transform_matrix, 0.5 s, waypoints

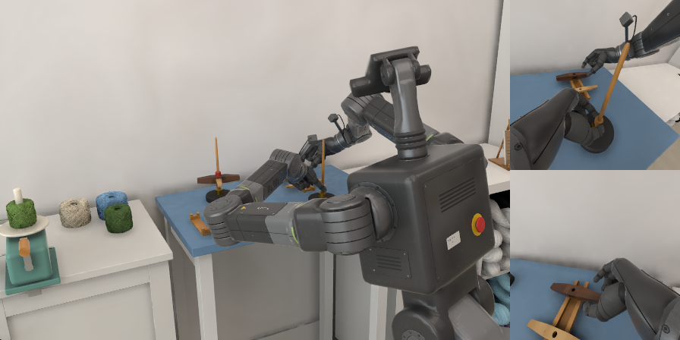R 696 -343 49, 23 66 -72, 95 -33 0, 29, tips 15 16 124, 15 77 125, 6 43 75, -10 40 66, -22 39 59. L 509 -206 56, -32 -63 -71, -88 47 -1, 6, tips 15 -32 124, 16 -63 125, 6 -43 70, -10 -40 62, -20 -38 57. Base. Camera -492 957 638, 71 -63 -32, -67 -74 -4
right matrix: 0.233 0.945 0.229 0.696 0.680 -0.327 0.656 -0.343 0.695 0.003 -0.719 0.049; gripper: 0.029; thumb: 0.015 0.016 0.124; index: 0.015 0.077 0.125; middle: 0.006 0.043 0.075; ring: -0.010 0.040 0.066; little: -0.022 0.039 0.059
left matrix: -0.341 -0.883 -0.324 0.509 -0.622 0.470 -0.626 -0.206 0.705 -0.011 -0.709 0.056; gripper: 0.006; thumb: 0.015 -0.032 0.124; index: 0.016 -0.063 0.125; middle: 0.006 -0.043 0.070; ring: -0.010 -0.040 0.062; little: -0.020 -0.038 0.057
base: 0.000 0.000 0.000

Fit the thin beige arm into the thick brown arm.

right matrix: 0.234 0.945 0.228 0.696 0.673 -0.327 0.663 -0.344 0.701 -0.002 -0.713 0.049
left matrix: -0.333 -0.883 -0.332 0.530 -0.621 0.470 -0.627 -0.184 0.710 -0.003 -0.704 0.079; gripper: 0.020; thumb: 0.015 -0.022 0.124; index: 0.016 -0.071 0.125; middle: 0.006 -0.043 0.072; ring: -0.010 -0.040 0.064; little: -0.021 -0.038 0.058
